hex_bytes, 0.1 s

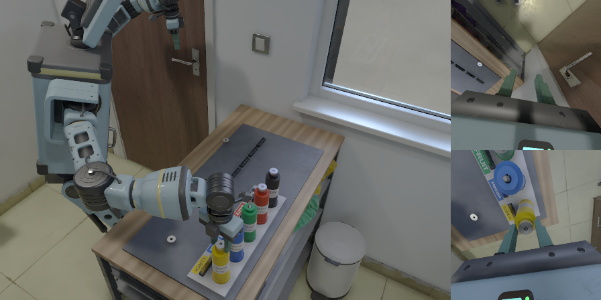R -12 842 607, 0 100 0, 80 0 -60, 36. L -213 667 1538, 8 100 1, -7 0 100, 39. Base. Camera 1025, 0 64 77, 100 0 0

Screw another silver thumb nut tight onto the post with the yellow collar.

8008008008007FE565AC2800800800800800800A54800800800
